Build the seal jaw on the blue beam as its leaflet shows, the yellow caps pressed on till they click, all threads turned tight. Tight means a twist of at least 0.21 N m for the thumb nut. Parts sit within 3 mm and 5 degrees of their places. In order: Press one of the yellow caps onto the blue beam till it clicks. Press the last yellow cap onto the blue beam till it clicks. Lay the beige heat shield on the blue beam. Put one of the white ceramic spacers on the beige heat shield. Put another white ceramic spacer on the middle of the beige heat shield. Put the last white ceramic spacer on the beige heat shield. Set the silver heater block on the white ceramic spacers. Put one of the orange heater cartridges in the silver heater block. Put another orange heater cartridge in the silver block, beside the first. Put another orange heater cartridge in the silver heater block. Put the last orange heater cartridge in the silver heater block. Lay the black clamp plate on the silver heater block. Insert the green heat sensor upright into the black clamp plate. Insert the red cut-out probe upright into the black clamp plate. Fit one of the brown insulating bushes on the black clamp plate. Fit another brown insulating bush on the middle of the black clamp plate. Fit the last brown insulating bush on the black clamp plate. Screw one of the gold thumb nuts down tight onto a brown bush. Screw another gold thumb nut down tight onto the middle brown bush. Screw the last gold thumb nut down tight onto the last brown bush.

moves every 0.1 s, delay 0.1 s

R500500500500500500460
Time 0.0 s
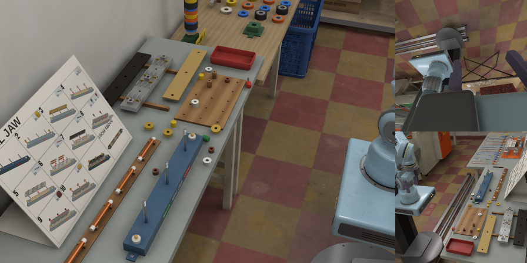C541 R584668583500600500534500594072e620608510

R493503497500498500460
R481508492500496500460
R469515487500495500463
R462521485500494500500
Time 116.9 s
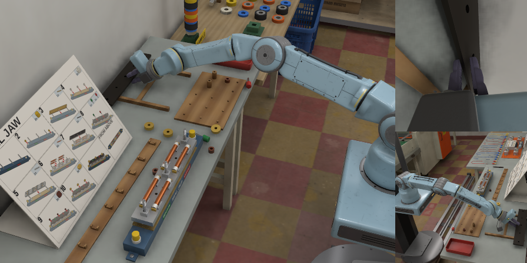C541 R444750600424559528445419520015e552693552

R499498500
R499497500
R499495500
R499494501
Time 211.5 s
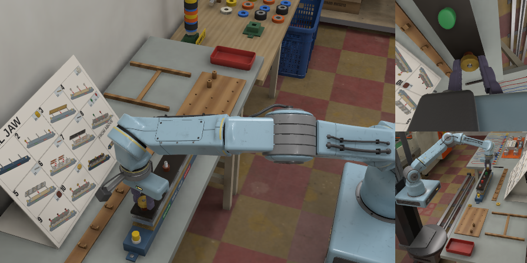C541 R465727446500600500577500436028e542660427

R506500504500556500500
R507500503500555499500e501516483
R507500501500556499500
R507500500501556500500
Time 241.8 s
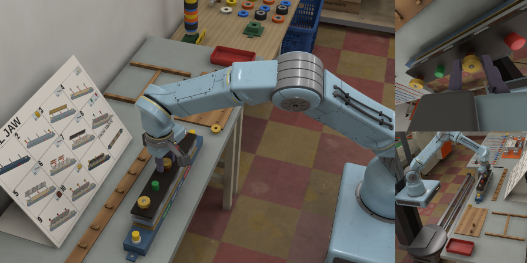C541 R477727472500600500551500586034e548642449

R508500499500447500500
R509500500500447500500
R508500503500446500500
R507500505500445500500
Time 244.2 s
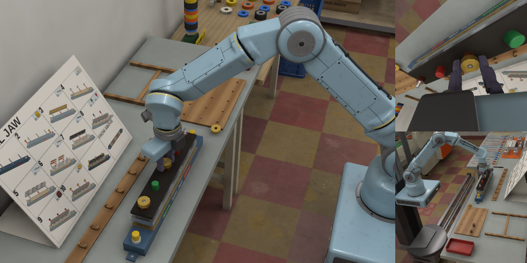C541 R482727479501600500431500428029e552636481

R503500494500553500500
R502500494500554500500
R500500494500553500500
R499500494501554500500
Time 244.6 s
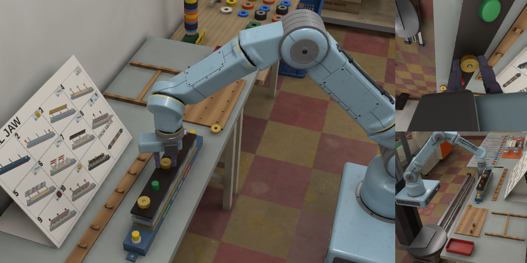C541 R483727476500600499400500500028e553634474

R498500494501555499500
R497500495500554500500
R495500496500554500500e496505478
R494500496500554500500e494507477
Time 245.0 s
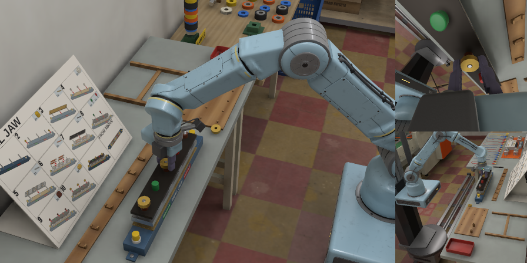C541 R482727473500600500432500573028e552635465

R494500497500554500500e494508479
R493500499500554500500
R493500500500554500500
R493500502500554500500
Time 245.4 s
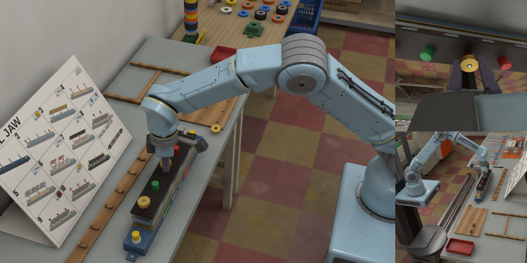C541 R479727473500600500508500600027e550638456

R493500503500554499500
R494500504500555499500
R495500506500554500500e493513482
R496500506501553500500
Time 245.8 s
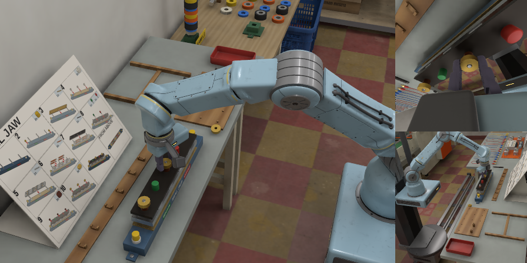C541 R476727474501600500579500561027e547643449

R498500507501553500500
R499500507500553500500
R500500508500555500500
R502500508500555500500
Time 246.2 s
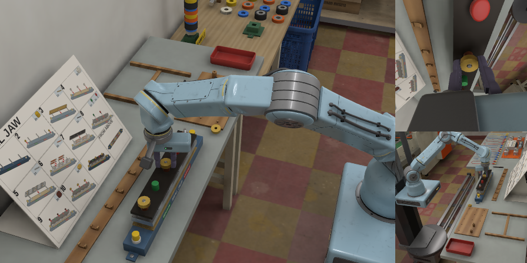C541 R476727476500600500599500484027e545648442

R503500507500553500500e494517483
R505500506500554499500
R506500505500554499500
R506500504500554500500
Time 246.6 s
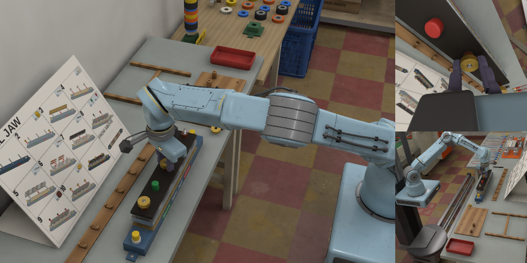C541 R477727479500600500556500417027e542655434

R507500503500554500500
R507500501500554499500
R507500500500554499500e496524482
R507500498500554500500
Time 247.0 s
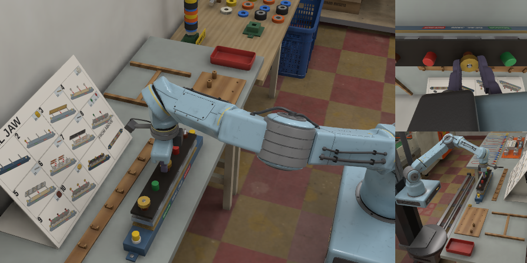C541 R480727479500600500477500403027e541663427

R506500497500554500500
R506500496500553500500
R504500496501546500500
R503500496500536499500e496524492
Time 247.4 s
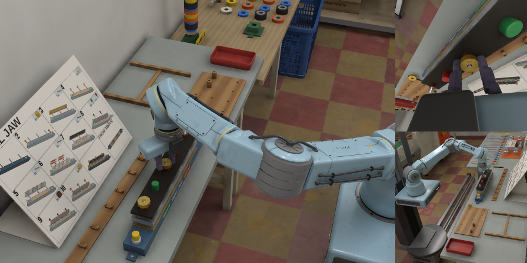C541 R482727478500600500414500449027e540674420

R502500497500521499500e497520494
R501500499
hold
hold
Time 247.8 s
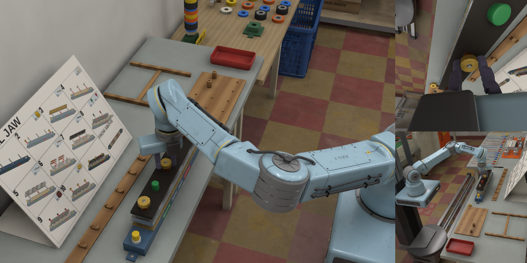C541 R482727477500600500404500473027e538681418

R501500502500484500510
R502500505500468500507
R500500506500456500500
R496500507501448500500
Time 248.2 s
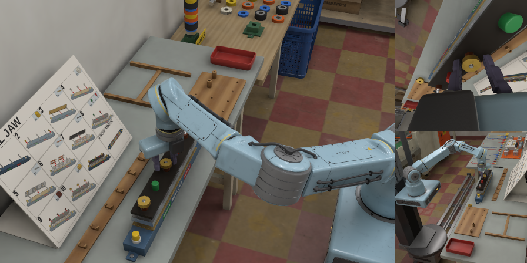C541 R483727478500600500413500451036e539677419

R493500505500445500500
R492499504500444500500
R492499502500445500500
R492500500500444500500
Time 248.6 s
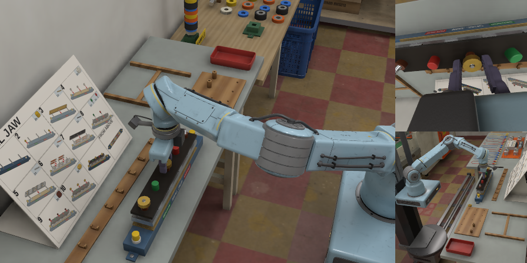C541 R480727480500600500485500401034e540666426

R492500499500444500500e502483517
R492499497500445500500
R494500495500445500500
R494500494500444500500
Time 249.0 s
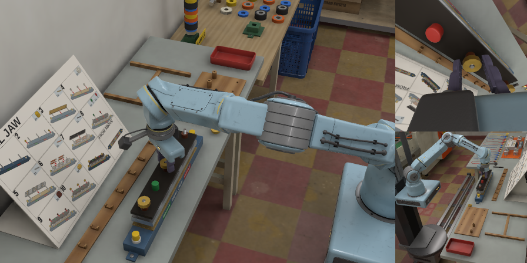C541 R476728479500600500565500424034e541658433

R496500493500446500500
R497499492500445500500
R499499492500445500500e505487513
R501500492500444500500e505488512
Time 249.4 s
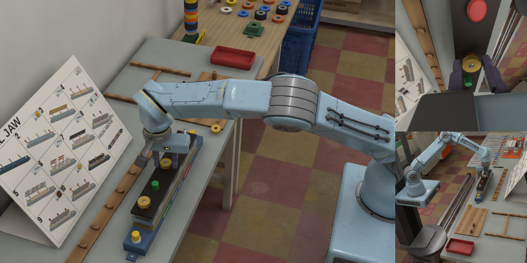C541 R475728477500600500599500486034e544650440

R503500492500445499500
R504499493500445500500
R505500494500445500500
R507500495500444500500
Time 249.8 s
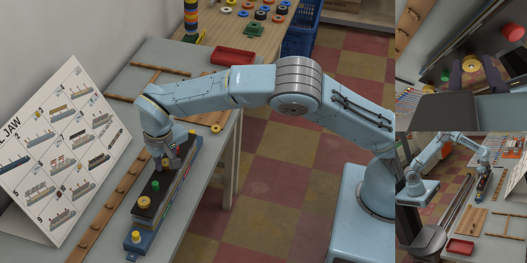C541 R476728473501600500577500564034e546644447

R507500497500445500500
R508500498500445500500
R508500500500445500500e507490516
R508499501500445500500e507491516
